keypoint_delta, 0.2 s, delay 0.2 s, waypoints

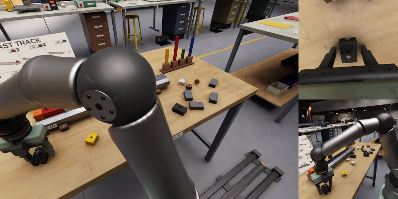R -367 463 249, 0 100 0, 97 0 24, 60. Base. Head -30 41. Camera 1330, 0 66 76, 100 0 0

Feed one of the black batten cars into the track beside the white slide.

R500501500538500510460501490 B500500500
